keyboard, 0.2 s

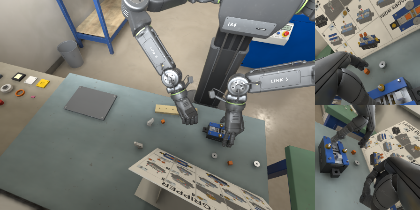R 127 597 305, 13 97 -18, 45 -22 -86, 0, tips 15 34 90, 17 43 91, 6 36 58, -9 35 51, -18 34 47. L 253 593 253, 4 100 -1, 6 0 100, 81, tips 13 11 103, 20 -88 105, 5 -89 105, -8 -33 56, -18 -33 50. Base. Camera 677, -1 84 54, 100 1 0

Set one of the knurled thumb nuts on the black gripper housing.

R> a7 f1 w3 L> a3 f1 s12 q1 thumb 0 -2 0 index 0 3 0 middle 0 2 0
